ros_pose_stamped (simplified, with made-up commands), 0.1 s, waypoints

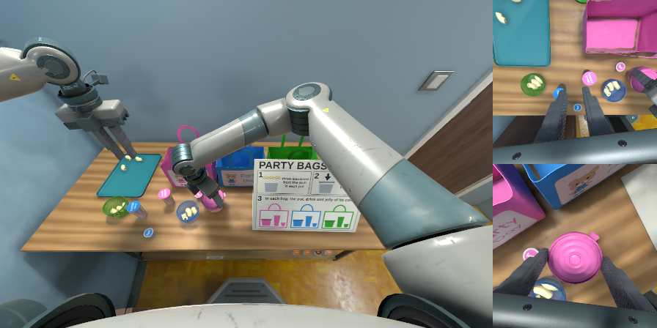R 465 140 76, 12 -10 -99, -64 -77 1, 91. L 498 382 288, 0 -1 -100, 15 -99 1, 26. Base. Head 0 49. Camera 134 3 659, 66 0 -75, 0 -100 0
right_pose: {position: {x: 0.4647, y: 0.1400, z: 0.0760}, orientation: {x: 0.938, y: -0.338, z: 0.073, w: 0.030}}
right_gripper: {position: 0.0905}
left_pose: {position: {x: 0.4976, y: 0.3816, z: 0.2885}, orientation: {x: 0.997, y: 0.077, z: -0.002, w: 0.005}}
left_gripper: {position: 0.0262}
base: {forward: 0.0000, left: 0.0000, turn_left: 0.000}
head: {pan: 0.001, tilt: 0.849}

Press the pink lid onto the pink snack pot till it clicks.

right_pose: {position: {x: 0.4710, y: 0.1357, z: 0.0720}, orientation: {x: 0.939, y: -0.339, z: 0.056, w: 0.022}}
right_gripper: {position: 0.0806}
left_pose: {position: {x: 0.4981, y: 0.3819, z: 0.2887}, orientation: {x: 0.997, y: 0.077, z: -0.002, w: 0.005}}
left_gripper: {position: 0.0270}
base: {forward: -0.0001, left: 0.0007, turn_left: 0.001}
head: {pan: -0.002, tilt: 0.844}
